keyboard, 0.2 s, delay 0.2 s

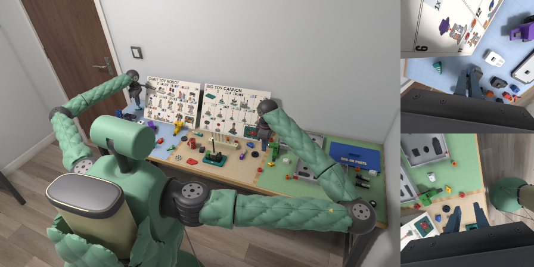R 223 847 931, 0 100 0, -44 0 -90, 30. L -533 933 1569, -7 100 2, -18 1 -98, 7. Camera 1058, -6 62 78, 99 10 0

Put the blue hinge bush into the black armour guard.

R> w1 L> d40 s23 q1 j1 x3
